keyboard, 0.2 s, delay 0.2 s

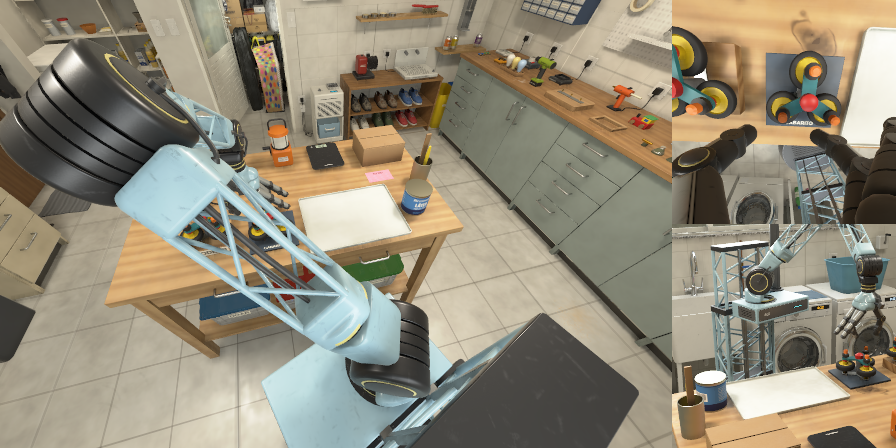R -296 650 626, 0 100 0, 97 0 24, 71, tips 0 -49 176, 30 124 157, 0 46 177, -30 123 159. Camera 1713, 0 76 65, 100 0 0

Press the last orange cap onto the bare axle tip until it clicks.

> d10 r17 w31 x2 ring 0 1 -1
